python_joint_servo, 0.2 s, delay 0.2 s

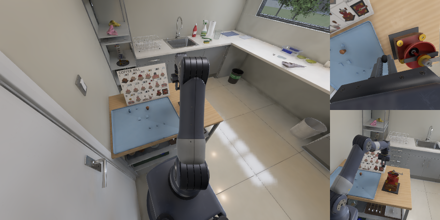R joints 22 50 53 0 77 -16, 597 -221 210, 0 -1 -100, -11 -99 1, 16. Torso joints 546. Base. Camera 13 124 747, 60 -24 -76, -38 -93 0
arm.servo_j([0.388, 0.872, 0.925, -0.006, 1.345, -0.278])
arm.gripper.move(0.016)
torso.move(0.546)
base.move(0.000, 0.000, 0.000)

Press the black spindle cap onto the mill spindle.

arm.servo_j([0.557, 0.849, 0.831, -0.009, 1.471, -0.447])
arm.gripper.move(0.007)
